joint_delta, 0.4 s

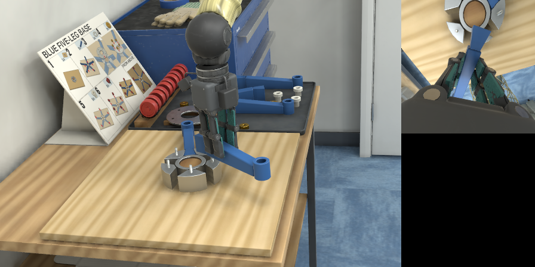R joints 121 21 48 111 -67 -56 -66, 659 -12 131, -2 -1 -100, -68 -74 2, 25. Torso joints 621. Base. Camera 481 1058 657, 18 -89 -42, -98 -15 -10

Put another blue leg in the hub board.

R477476496489479523515475 B500500500
